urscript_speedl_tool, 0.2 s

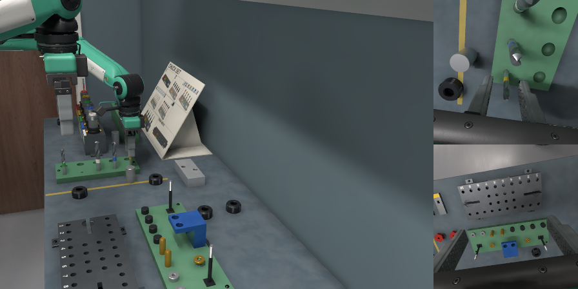R -266 234 670, 0 100 0, -40 0 92, 110. L -249 492 1126, 0 100 0, -38 0 92, 36. Base. Camera 568, 2 38 93, 100 -6 0

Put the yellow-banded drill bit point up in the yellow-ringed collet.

speedl(in_tool([0.000, 0.000, 0.000, 0.00, 0.00, 0.00]), a=5) # right
rq_move(0) # right
speedl(in_tool([0.001, 0.002, 0.000, 0.01, -0.02, 0.00]), a=5) # left
rq_move(254) # left
set_base([0.000, 0.000, 0.00])
